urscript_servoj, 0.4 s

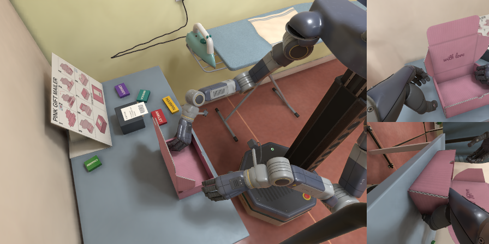R joints 33 35 -42 75 53 -56 -101, 639 -167 21, 71 -11 -70, 9 99 -6, 4, tips 15 35 123, 21 54 124, 4 54 124, -13 54 121, -27 53 109. L joints 34 36 -50 102 26 -65 38, 578 92 139, 24 -43 -87, -97 -6 -24, 54, tips 15 -12 124, 21 -81 125, 4 -81 125, -12 -82 122, -28 -84 109. Torso joints 543. Base. Camera 773 357 954, -20 -55 -81, -92 38 -3
servoj([0.5791, 0.6059, -0.7383, 1.3055, 0.9312, -0.9783, -1.7573]) # right
rq_move(245) # right
set_thumb([0.015, 0.035, 0.123]) # right
set_index([0.021, 0.054, 0.124]) # right
set_middle([0.004, 0.054, 0.124]) # right
set_ring([-0.013, 0.054, 0.121]) # right
set_little([-0.027, 0.053, 0.109]) # right
servoj([0.5965, 0.6197, -0.8794, 1.7762, 0.4478, -1.1421, 0.6562]) # left
rq_move(112) # left
set_thumb([0.015, -0.012, 0.124]) # left
set_index([0.021, -0.081, 0.125]) # left
set_middle([0.004, -0.081, 0.125]) # left
set_ring([-0.012, -0.082, 0.122]) # left
set_little([-0.028, -0.084, 0.109]) # left
set_torso([0.543])
set_base([0.000, 0.000, 0.0000])

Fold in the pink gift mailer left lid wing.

servoj([0.5817, 0.5865, -0.7349, 1.3293, 0.9044, -0.9558, -1.7341]) # right
rq_move(255) # right
set_thumb([0.018, 0.065, 0.109]) # right
set_index([0.020, 0.039, 0.118]) # right
set_middle([0.005, 0.046, 0.120]) # right
set_ring([-0.012, 0.048, 0.118]) # right
set_little([-0.026, 0.052, 0.109]) # right
servoj([0.6592, 0.6484, -0.8475, 1.7017, 0.7601, -1.0285, 0.4046]) # left
rq_move(70) # left
set_thumb([0.015, -0.004, 0.124]) # left
set_index([0.021, -0.089, 0.125]) # left
set_middle([0.004, -0.089, 0.125]) # left
set_ring([-0.012, -0.090, 0.122]) # left
set_little([-0.027, -0.089, 0.109]) # left
